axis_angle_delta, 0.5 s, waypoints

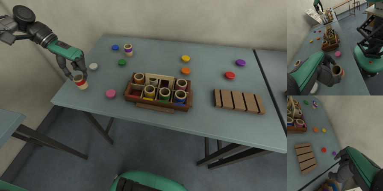R 518 -319 189, 9 -14 -99, 82 58 -1, 28, tips 15 17 124, 15 76 126, 7 44 74, -10 40 66, -21 39 60. L 429 365 78, -26 -5 -96, -22 98 0, 21, tips 14 -21 124, 16 -70 125, 6 -43 66, -10 -40 59, -21 -40 53. Base. Camera 158 20 429, 56 18 -81, 24 -97 -5

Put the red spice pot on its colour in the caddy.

right position: 0.0 0.0 0.0; rotation: -0.52 -0.83 0.20 0.7; gripper: 2.9; thumb: 0.0 0.0 0.0; middle: 0.0 0.0 -0.1; ring: 0.0 0.0 -0.1; little: 0.0 0.0 0.0
left position: 0.8 -10.5 2.0; rotation: -0.01 0.01 1.00 20.0; gripper: 0.6; thumb: 0.2 -1.4 -0.3; index: 0.2 1.4 -0.3; middle: 0.0 -0.1 -0.4; ring: -0.1 -0.2 -0.2; little: -0.1 -0.2 -0.3
base: 0.0 0.0 0.0
